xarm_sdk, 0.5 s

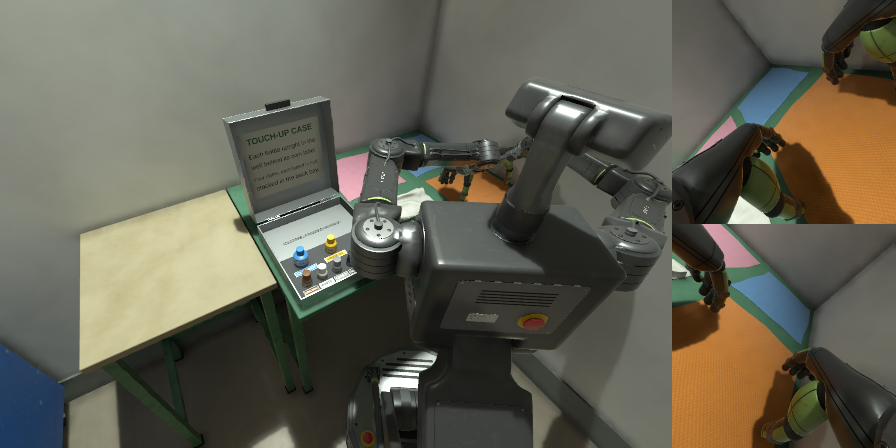R 631 -244 837, 4 -3 -100, 83 56 2, 80, tips 15 -1 124, 21 94 126, 4 95 125, -13 95 122, -28 96 106. L 535 -85 838, 0 0 -100, -97 -26 -1, 81, tips 15 1 124, 21 -94 125, 4 -94 125, -13 -95 122, -27 -92 108. Base. Camera -380 262 1497, 73 5 -68, 7 -100 -1
right.set_servo_cartesian([631.0, -243.5, 836.9, 178.8, 2.6, 124.2])
right.set_gripper_position(712)
right.move_thumb(14.8, -1.0, 124.4)
right.move_index(21.4, 94.2, 125.6)
right.move_middle(3.7, 94.7, 125.4)
right.move_ring(-12.6, 95.2, 121.5)
right.move_little(-27.8, 96.0, 106.5)
left.set_servo_cartesian([535.4, -85.3, 837.6, -179.7, 0.2, -74.8])
left.set_gripper_position(713)
left.move_thumb(14.7, 1.1, 124.2)
left.move_index(20.9, -94.5, 125.3)
left.move_middle(3.5, -94.4, 124.9)
left.move_ring(-12.8, -94.9, 121.6)
left.move_little(-26.7, -92.3, 108.0)
base.move(0.0, 0.0, 0.0)

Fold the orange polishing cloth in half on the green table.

right.set_servo_cartesian([631.1, -244.4, 814.2, 178.7, 2.7, 124.1])
right.set_gripper_position(711)
right.move_thumb(14.8, -0.4, 124.4)
right.move_index(21.3, 94.4, 125.6)
right.move_middle(3.7, 94.2, 125.4)
right.move_ring(-12.6, 95.3, 121.5)
right.move_little(-28.1, 95.8, 106.3)
left.set_servo_cartesian([536.3, -85.2, 813.7, -179.5, 0.0, -74.8])
left.set_gripper_position(714)
left.move_index(20.9, -94.7, 125.3)
left.move_middle(3.6, -94.5, 124.9)
left.move_ring(-12.7, -95.1, 121.5)
left.move_little(-27.5, -95.7, 106.2)
base.move(0.0, -0.1, 0.0)
